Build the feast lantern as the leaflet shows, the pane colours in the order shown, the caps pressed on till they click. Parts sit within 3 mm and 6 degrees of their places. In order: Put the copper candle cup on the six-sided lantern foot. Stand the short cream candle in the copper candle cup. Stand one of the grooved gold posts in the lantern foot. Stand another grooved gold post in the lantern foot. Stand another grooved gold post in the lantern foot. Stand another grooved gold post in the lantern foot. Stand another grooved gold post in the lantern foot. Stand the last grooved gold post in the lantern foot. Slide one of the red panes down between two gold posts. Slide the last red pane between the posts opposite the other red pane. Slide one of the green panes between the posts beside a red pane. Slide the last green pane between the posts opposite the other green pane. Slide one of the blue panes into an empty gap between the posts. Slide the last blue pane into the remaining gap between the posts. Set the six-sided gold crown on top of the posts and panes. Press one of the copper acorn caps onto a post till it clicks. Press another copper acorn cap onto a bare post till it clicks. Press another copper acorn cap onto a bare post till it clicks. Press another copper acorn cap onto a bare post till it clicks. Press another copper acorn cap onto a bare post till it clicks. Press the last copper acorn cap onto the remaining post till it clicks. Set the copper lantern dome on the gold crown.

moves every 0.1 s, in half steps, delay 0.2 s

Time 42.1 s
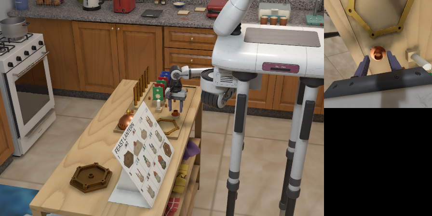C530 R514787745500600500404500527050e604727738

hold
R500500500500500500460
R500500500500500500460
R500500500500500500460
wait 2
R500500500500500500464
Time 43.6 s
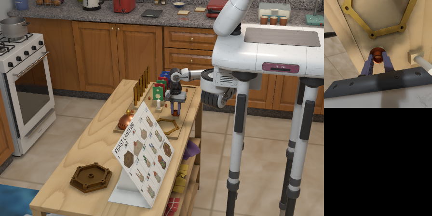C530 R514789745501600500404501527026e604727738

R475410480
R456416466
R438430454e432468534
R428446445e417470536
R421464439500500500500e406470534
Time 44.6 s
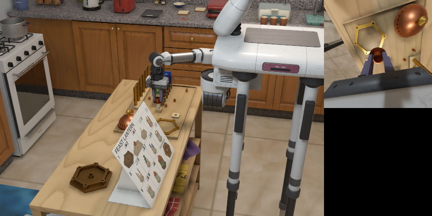C530 R486758724501600500404500527026e572709751

R414492432
R417492430
R422490426
R425490423
R428490419
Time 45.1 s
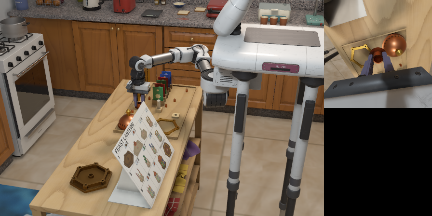C530 R463756706501600500404500527026e541704750

R431490416
R436490412
R441490408
R446490405
R452490403
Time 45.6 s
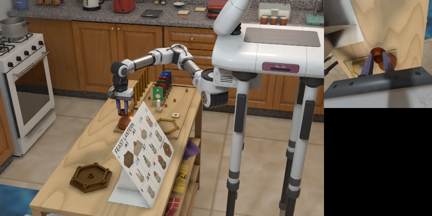C530 R444753683500600500404500527026e514700740

R457490401
R459492400
R461492399
R460490397
R460490397
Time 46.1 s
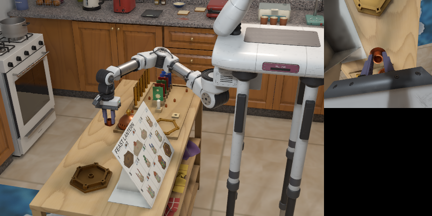C530 R431751657500600500404500527026e492698723

R462492397
R463496399
R461498399
R462504403
R467512414
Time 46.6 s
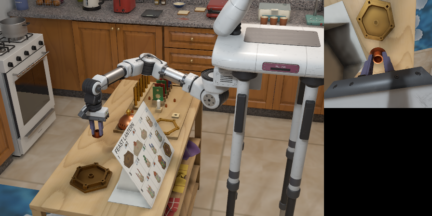C530 R420749629500600500404500527026e476697700

R478520440
R487522469
R494514490
hold
R500500500
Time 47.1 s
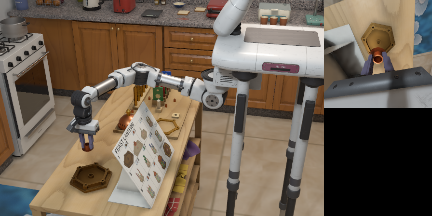C530 R413752610500600500404500527026e469700681

R500500500
hold
Re503484497
Re510456492
R501500502e513444488
Re514446488
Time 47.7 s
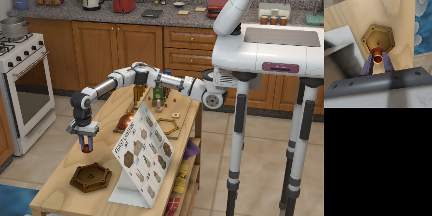C530 R413753609500600500404500527026e469699680

R500500500499500498500e516448481
Re514456481
R500498500
hold
hold
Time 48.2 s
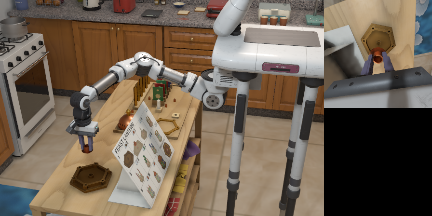C530 R413753609500600500404500527026e473685676

hold
hold
R500516500e495516504
R500536500e489534509
R500564500e487542512
R500586500
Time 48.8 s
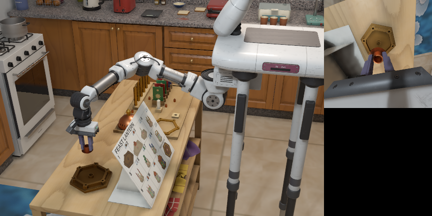C530 R413754609500600500404500527026e473686677

R503598501
R502594499
R502574499
R500548500
R500522500501500502500
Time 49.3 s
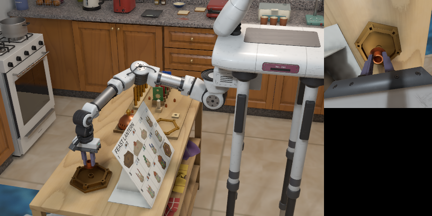C530 R413777610500600500404500527026e469698678

hold
hold
hold
hold
hold
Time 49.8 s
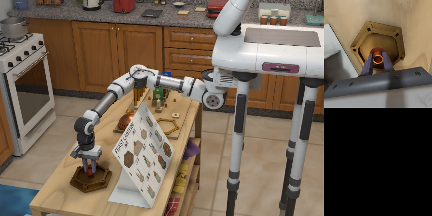C530 R413783610500600500404500527026e468701677

hold
R500502504
R499506507498500501500
R498510505
R499512503
R500514500
R500514500
R500508500
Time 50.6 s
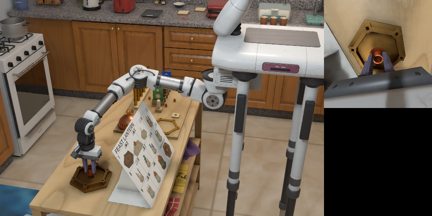C530 R412785611499600499404499527026e468702678

hold
hold
R500502500500500500516
hold
hold
hold
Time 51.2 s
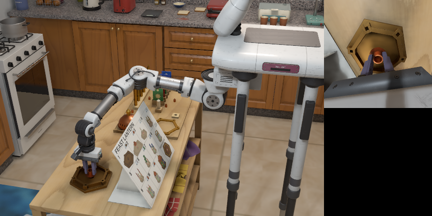C530 R412787611499600500404499527026e468703678

hold
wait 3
R500484500
R502464504
R507442517500504500500
R512430534500508500497
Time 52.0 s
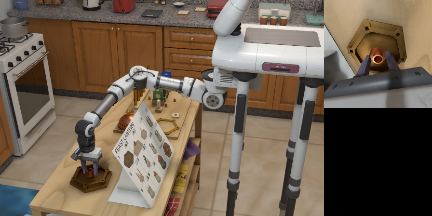C530 R412786611499600500404499527042e468703678

R522436560500516500500
R532452584501522497500
R538468597501526497500e542476593
R538480603499528498500e544502603
R539486605500528500500e550510601
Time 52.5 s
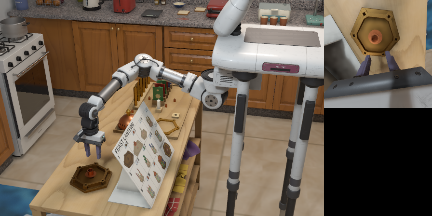C530 R417771623499600500407499537042e474691691

R539492605502528499500
R538494603501528497500e558504584
R538494603499528498500e563514585
R540496603499528498500e571506579
R542496604500528500500
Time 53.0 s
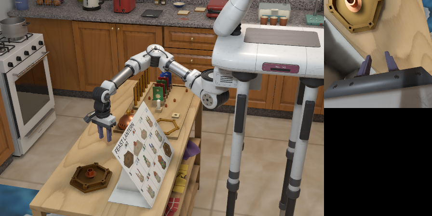C530 R428767651499600500420499560039e489691716

R543494601502528499500
R545494600502528499500e580504558
R547496600499528498500e583522559
R549496599499528498500e587516553
R551494598502528499500e588498540
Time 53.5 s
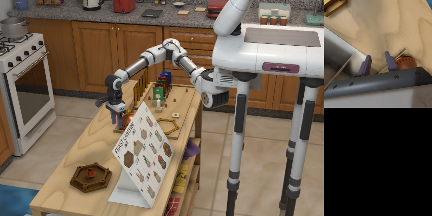C530 R439765679499600500438499579039e509691735

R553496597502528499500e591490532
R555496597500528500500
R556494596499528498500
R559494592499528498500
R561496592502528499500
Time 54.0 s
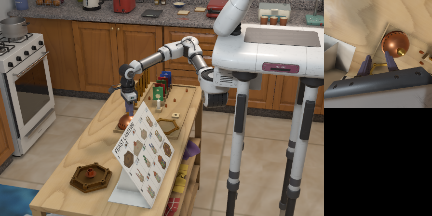C530 R453764706499600500461500592039e534692746

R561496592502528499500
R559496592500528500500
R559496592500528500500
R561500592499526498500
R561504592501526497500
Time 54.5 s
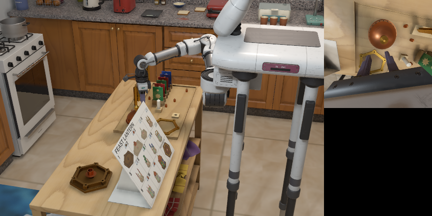C530 R470763731499600500487500599039e558691748

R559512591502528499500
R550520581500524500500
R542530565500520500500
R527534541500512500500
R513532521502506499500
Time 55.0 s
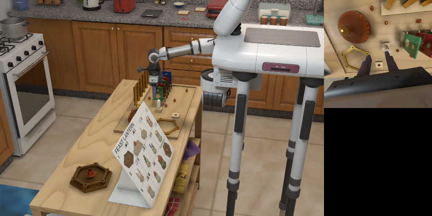C530 R486765755500600500511500599039e575692746

R505520507
R501506502
R500500500500500500500
hold
hold
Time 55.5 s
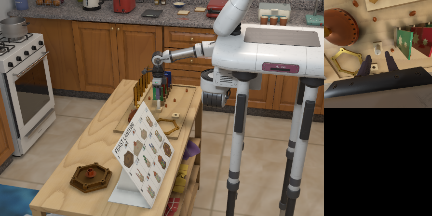C530 R490771761500600500517500598039e578695747

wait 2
R500510500
R499524498
R499538498
R497544499
R498540501
R499530498
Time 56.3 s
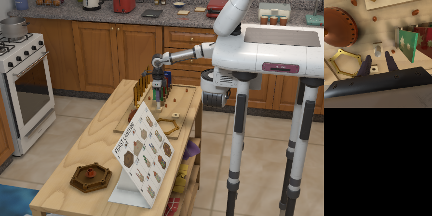C530 R490776761500600500518500598039e577697747

R500516500
R500504500
hold
R500500500500500500461
R500500500
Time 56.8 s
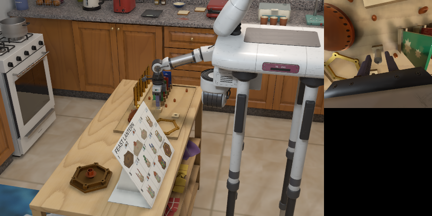C530 R490783761500600500517500598039e576701748

hold
hold
hold
hold
hold
hold
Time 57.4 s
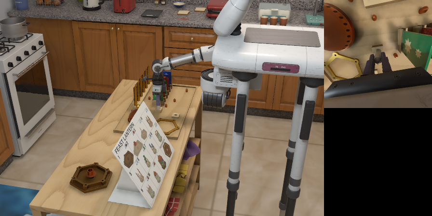C530 R490783761500600500517500598018e576701748

R500484500
R500468500
R500452500
R499448498
R491456482
R482470462
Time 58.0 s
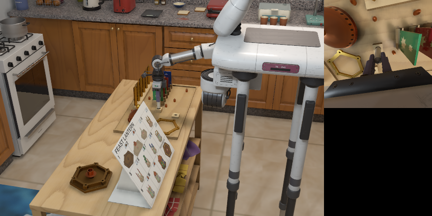C530 R489775760500600500518500598018e577698747

R468480437
R458486418
R453490407
R452492405
R452494405e440496505
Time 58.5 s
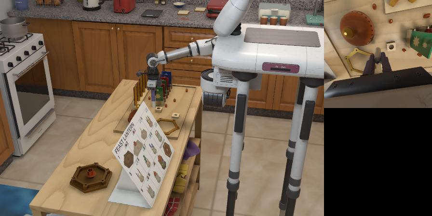C530 R482768745500600501517499598018e572692747

R452494405500500500500e436524513
R452496405e431528511
R452496405e423508501
R452496405
R451496406
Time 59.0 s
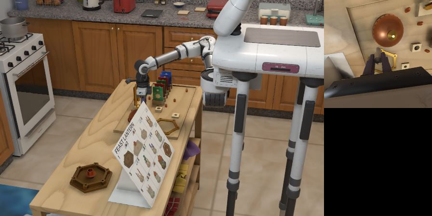C530 R468767719500600501518499598018e555693749

R451498406
R452496405
R452496405
R452496405
R451496406
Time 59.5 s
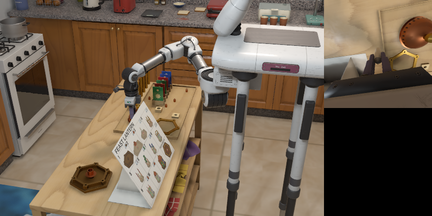C530 R455766693500600501518499598018e531691745

R451496406
R451496406
R451496406
R451496406
R452496405
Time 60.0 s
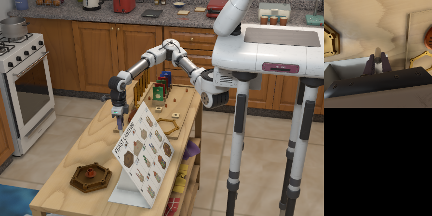C530 R442765668500600500518500598018e507691733

R452496405
R451496406501500502500
R451498406
R451498406
R451500406
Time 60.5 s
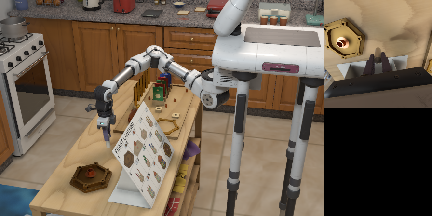C530 R428764642500600501518499598018e486692714

R451504406
R455512410
R459518422
R472522447
R483522470
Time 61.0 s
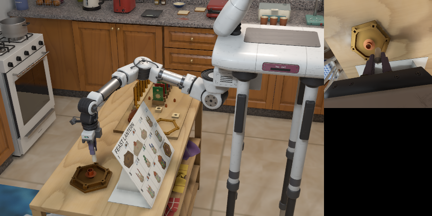C530 R416765617500600501518499598018e472696690

R494514490
hold
hold
R500500500
hold
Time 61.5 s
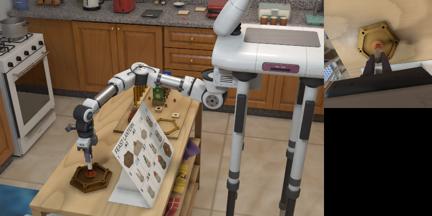C530 R413769611499600500518500598018e469700681

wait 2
R499506498
R499512498
R499516498
R500516500
R500518500
R500522500
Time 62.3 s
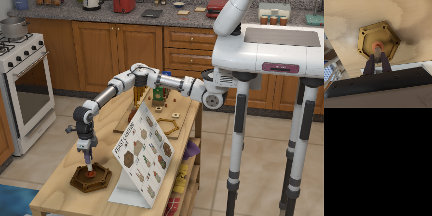C530 R413771611499600500518500598018e469701681

R500522500
R500518500
R500510500
hold
hold
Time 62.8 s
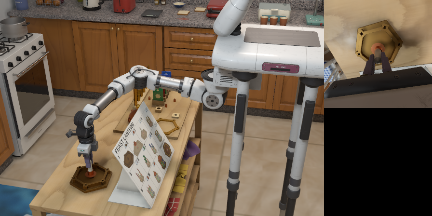C530 R413776611499600500518500598018e468704681

R500504500499500498516
hold
hold
hold
hold
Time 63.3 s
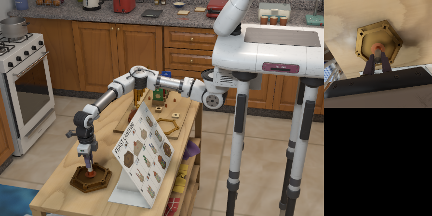C530 R413776611500600500518500598025e468704681

R500498500
hold
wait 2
R500484500
R500468500
R500454500
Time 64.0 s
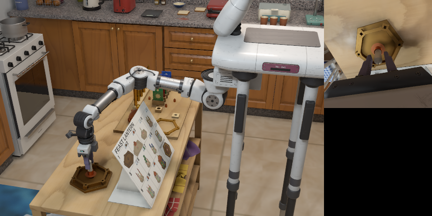C530 R413776611500600500518500598034e468704681

R502448504
R506454519
R510466541500500500510
R517476569
R524478590500502500500
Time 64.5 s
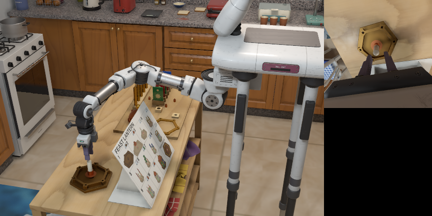C530 R414765613499600500518500598034e470698683

R528482601e542484591
R529486603e545490588
R526488602
R526490602
R529490603500502500500
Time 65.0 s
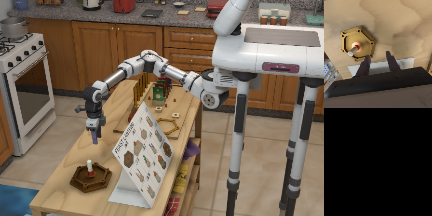C530 R420760638499600500519500598044e479693704

R529490603
R527490603
R526490602501502497500
R527490603
R529490603
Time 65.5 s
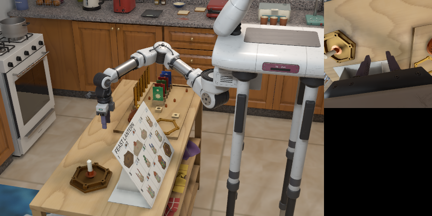C530 R428757666499600500520500598044e495691723

R527490603500502500500
R526490602
R526490602
R526490602
R527490603500502500500
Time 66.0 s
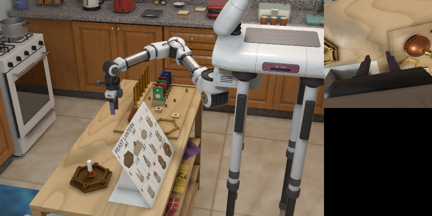C530 R435754694499600500521500598044e513689737

R529490603
R527490603
R526490602
R526490602500502500500
R527490603
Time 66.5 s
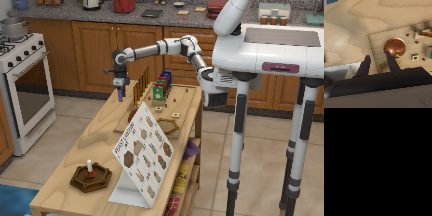C530 R443751722499600500522500598044e530690744

R527492603502502499500
R527492603
R526494602
R526498602500502500500
R524506596
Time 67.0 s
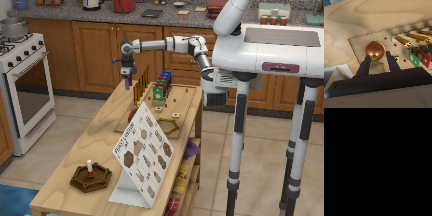C530 R450749750500600500523500597044e541692747

R522512586
R514518561
R507520534
R503514512
R502504504
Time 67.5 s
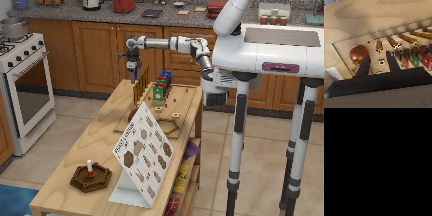C530 R456751771500600500524500597044e544696749

hold
hold
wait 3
R499512498500502500500
R498528496
R498544496
